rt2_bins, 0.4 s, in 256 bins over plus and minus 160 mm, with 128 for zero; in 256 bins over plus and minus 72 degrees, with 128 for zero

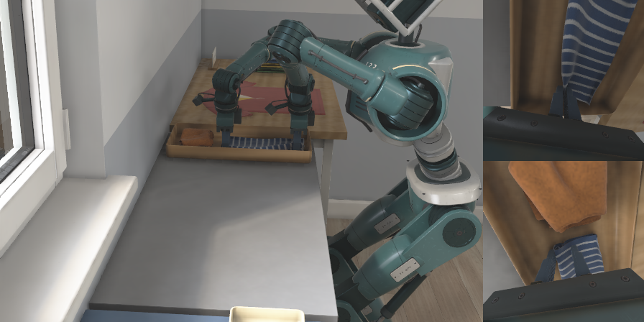R 496 -112 788, 0 -25 -97, 1 -97 25, 30. L 288 -119 790, 0 -25 -97, 1 -97 25, 5. Base. Camera 358 1727 1461, 5 -93 -37, -100 -6 3

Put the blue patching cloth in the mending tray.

0 129 143 149 150 128 127 186 127 143 149 150 128 128 186 128 128 128
